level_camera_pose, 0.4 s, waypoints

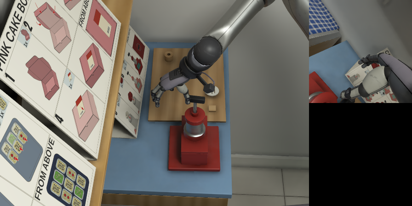R 0 1102 949, 1 100 0, -100 1 -3, 72, tips 16 -4 104, 20 80 105, 6 81 105, -9 34 56. Base. Camera 1352, -3 76 65, 100 4 0
R500775487501600500400501497072t500500500i500500500m500500500r500500500 B500500500

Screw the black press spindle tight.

R506776494500600501401500488068t497504500i500501500m500501500
